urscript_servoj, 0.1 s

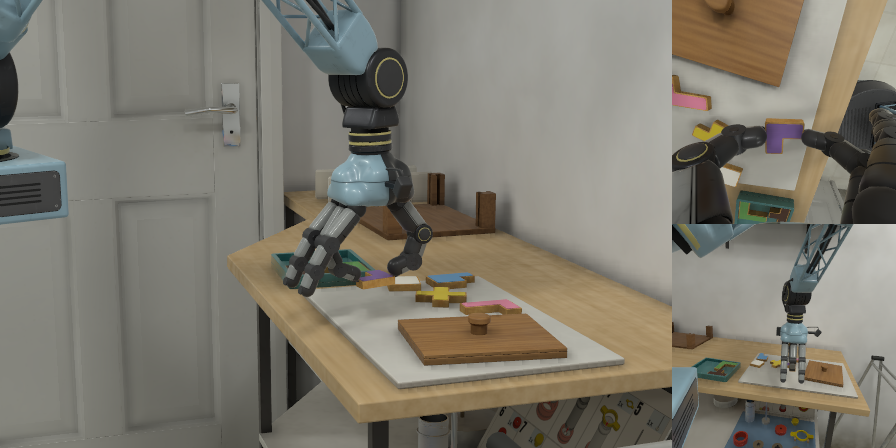R joints 79 48 52 116 122 -45 21, 520 -376 75, 2 -3 -100, -98 20 -3, 42, tips 0 -33 158, 30 113 165, 0 32 160, -30 113 165. Torso joints 502. Camera -337 -1555 438, 55 81 -19, 83 -56 -1
servoj([1.3850, 0.8387, 0.9160, 2.0207, 2.1263, -0.7806, 0.3583])
rq_move(185)
set_thumb([0.000, -0.033, 0.158])
set_index([0.030, 0.113, 0.165])
set_middle([0.000, 0.032, 0.160])
set_ring([-0.030, 0.113, 0.165])
set_torso([0.502])

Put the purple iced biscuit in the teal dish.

servoj([1.3886, 0.7793, 0.9612, 2.1149, 2.0424, -0.7063, 0.2976])
rq_move(210)
set_thumb([0.000, -0.031, 0.157])
set_middle([0.000, 0.029, 0.159])
set_ring([-0.030, 0.114, 0.165])
